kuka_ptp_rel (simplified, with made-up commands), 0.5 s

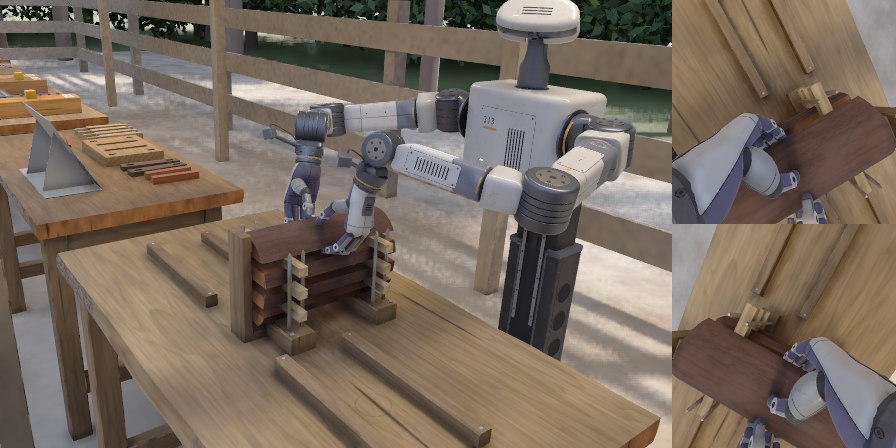R joints 78 48 -73 100 -100 76 -30, 604 -149 209, 30 78 -56, 7 -60 -80, 44, tips 16 19 124, 21 80 125, 4 75 125, -13 73 121, -27 80 109. L joints 82 17 -79 88 -108 79 -13, 606 -66 211, 28 -77 -57, -10 -61 78, 42, tips 16 -21 124, 21 -81 126, 4 -75 126, -13 -74 121, -27 -78 109. Torso joints 758. Base. Camera 1323 899 688, -57 -74 -35, -80 60 3

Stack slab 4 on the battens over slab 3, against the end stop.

R: PTP_REL {A1 0.94, A2 3.54, A3 1.53, A4 -0.17, A5 2.45, A6 1.27, A7 -3.70}
R: GRIP(62.7)
R: SET_thumb({thumb_x 0.9, thumb_y -18.7, thumb_z 1.6})
R: SET_index({index_x -0.2, index_y 15.5, index_z 0.6})
R: SET_middle({middle_x -0.1, middle_y 13.3, middle_z -0.5})
R: SET_ring({ring_x -0.2, ring_y 15.2, ring_z 0.3})
R: SET_little({little_x 0.3, little_y 7.2, little_z -0.1})
L: PTP_REL {A1 1.09, A2 4.25, A3 1.46, A4 2.63, A5 2.17, A6 1.38, A7 -1.83}
L: GRIP(63.8)
L: SET_thumb({thumb_x 1.9, thumb_y 20.4, thumb_z 1.7})
L: SET_index({index_x -0.1, index_y -15.5, index_z 0.3})
L: SET_middle({middle_x -0.2, middle_y -16.2, middle_z 0.5})
L: SET_ring({ring_x -0.5, ring_y -14.1, ring_z 0.4})
L: SET_little({little_x -0.1, little_y -8.7, little_z 0.0})
